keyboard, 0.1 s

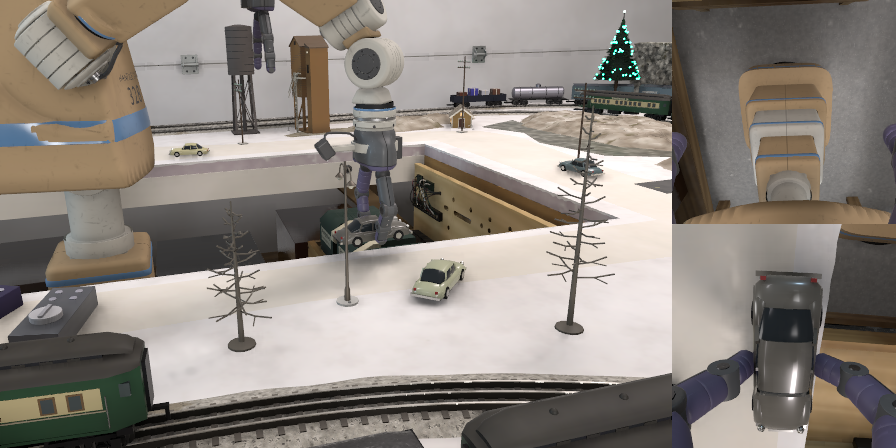R 50 270 816, -1 100 0, -32 0 95, 34, tips 0 -25 146, 0 25 146. L -141 46 1176, 0 100 0, 28 0 -96, 126, tips 0 75 146, 0 -74 147. Camera 315, -1 30 95, 100 2 0

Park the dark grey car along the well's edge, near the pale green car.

R> d4 f7 w2 x15
